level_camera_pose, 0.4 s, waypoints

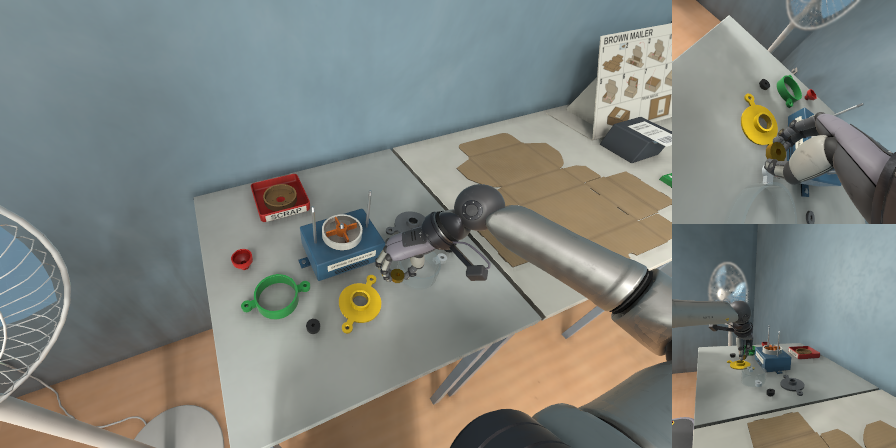R 116 512 335, 0 100 0, -100 0 9, 19, tips 13 23 104, 20 55 105, 5 55 105, -8 34 50. Base. Head -22 48. Camera 582, 0 74 67, 100 0 0
R529628334500600500400500509019t500500500i500500500m500500500r500500500 B500500500 E500500

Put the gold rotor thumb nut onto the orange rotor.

R509613355500600501401500490004t502521493i498489496m500491496r500501498 E501500
